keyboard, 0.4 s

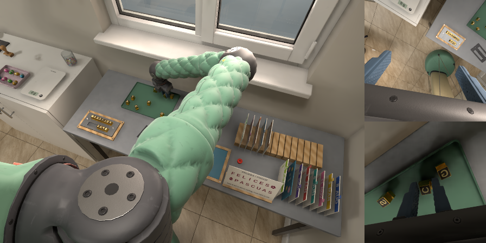R -137 994 790, 7 99 7, 76 0 -65, 23. L -716 368 683, 0 100 0, 100 0 -7, 110. Base. Camera 1783, -4 85 52, 100 4 0

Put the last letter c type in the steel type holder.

R> f1 x23
